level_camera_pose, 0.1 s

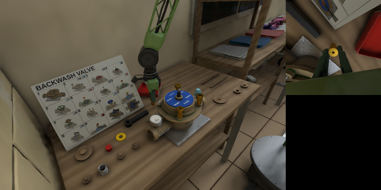R 1 479 632, 0 100 0, -20 0 98, 26. Base. Camera 529, -6 57 82, 99 11 0
R500620408500600500480500598026 B500500500

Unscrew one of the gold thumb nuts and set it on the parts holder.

R500623408500600500493500600018
